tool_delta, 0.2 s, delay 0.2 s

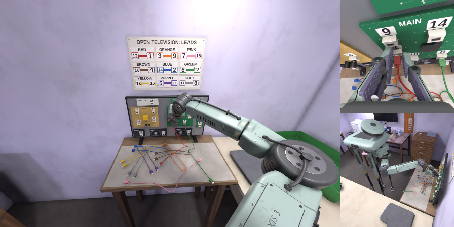R 10 348 632, -19 68 71, 97 23 5, 18. Base. Head -3 27. Camera 566, 0 45 89, 100 0 0

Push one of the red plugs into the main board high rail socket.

R496500498500500500501 B500500500
